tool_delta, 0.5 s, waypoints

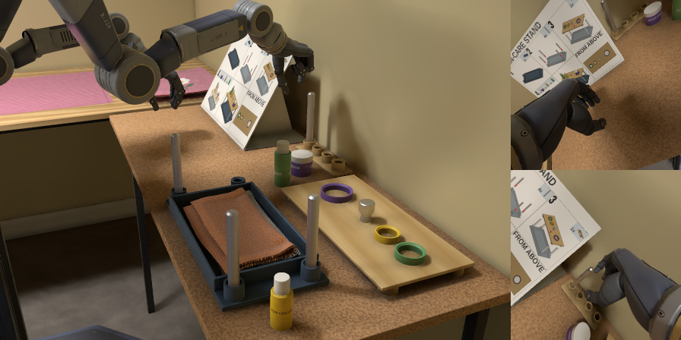R 91 327 1232, 17 97 18, 66 -24 71, 26, tips 15 18 124, 15 75 126, 7 43 74, -10 40 66, -21 39 60. L -243 409 1330, 0 100 0, -93 0 -36, 34, tips 15 -22 125, 21 -71 125, 4 -72 125, -13 -72 122, -28 -74 109. Base. Camera 521, 0 41 91, 100 1 0

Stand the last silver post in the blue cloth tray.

R500549520499497510499t500500500i500500500m500500499r500500500l500500499 L500501500500500500499t500500500i500500501m500499501r500500500l500500500 B499499500
